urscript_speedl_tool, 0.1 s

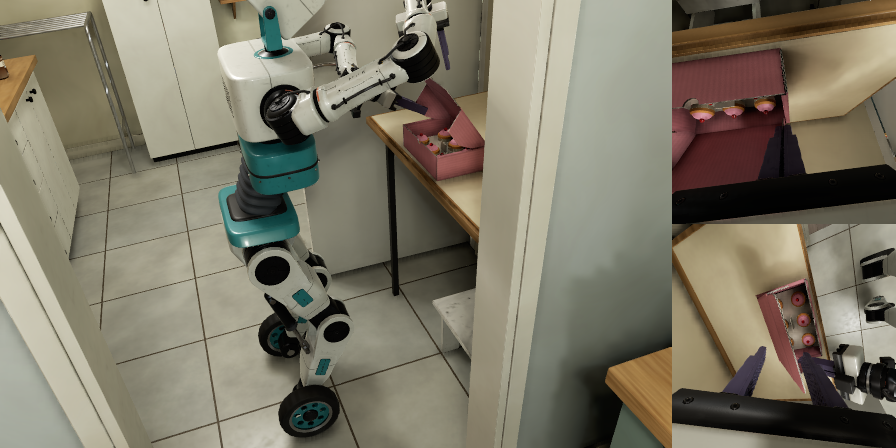R 220 523 1508, 24 95 18, -96 22 16, 60. L 202 693 1626, 82 51 25, -30 1 95, 2. Base. Camera 1679, -5 56 83, 100 9 0

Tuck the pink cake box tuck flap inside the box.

speedl(in_tool([-0.125, -0.074, -0.014, -0.28, 0.32, -0.93]), a=5) # right
rq_move(73) # right
speedl(in_tool([0.000, 0.000, 0.000, 0.00, 0.00, 0.00]), a=5) # left
rq_move(255) # left
set_base([0.000, 0.000, 0.00])
